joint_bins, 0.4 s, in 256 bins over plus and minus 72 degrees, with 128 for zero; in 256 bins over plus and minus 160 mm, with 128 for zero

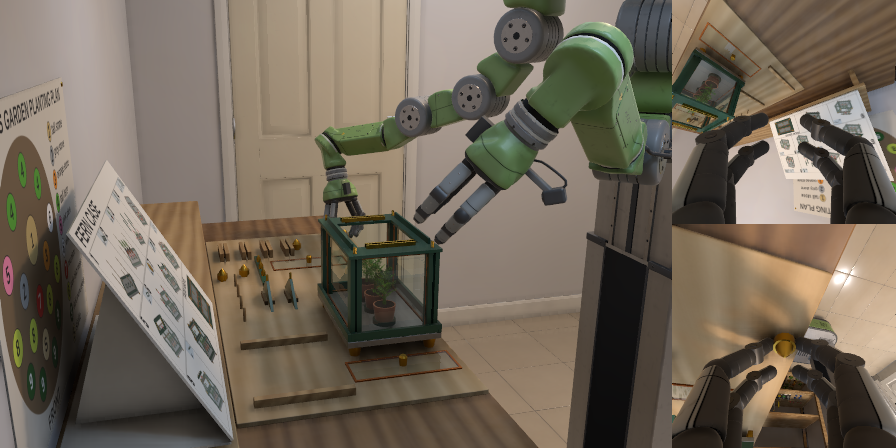R joints 55 39 21 19 146 120 -111, 380 -574 31, -9 32 -94, -97 -26 0, 21, tips 18 -18 147, 18 19 147, -18 17 147, -18 -17 147. L joints 41 -21 96 47 96 -140 -98, 498 351 325, 49 -41 -77, 64 77 0, 34, tips 18 25 146, 18 -25 147, -18 -25 147, -18 25 147. Torso joints 845. Base. Camera 820 1112 550, -23 -94 -27, -97 24 -1

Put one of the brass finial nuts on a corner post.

128 123 134 129 126 132 126 4 128 150 115 128 98 108 128 98 108 128 158 108 128 128 128 128 128 128 128 70 128 128 128 128 128 128 128 128 128 128 128 128 128 128 128 128
